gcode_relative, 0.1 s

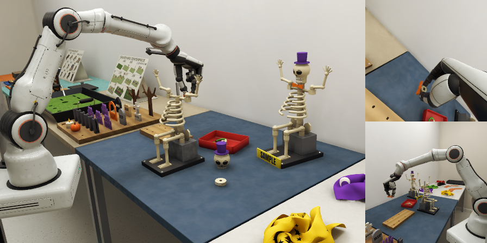R 669 400 190, 7 -8 -99, 83 56 2, 8, tips 20 46 177, 22 87 178, 9 64 89, -15 61 79, -31 59 72. Camera 414 -1126 542, 13 94 -30, 98 -16 -7

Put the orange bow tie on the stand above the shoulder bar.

G91 G1 X0.0 Y0.1 Z8.3 A0.0 B0.0 C0.0 S0.0
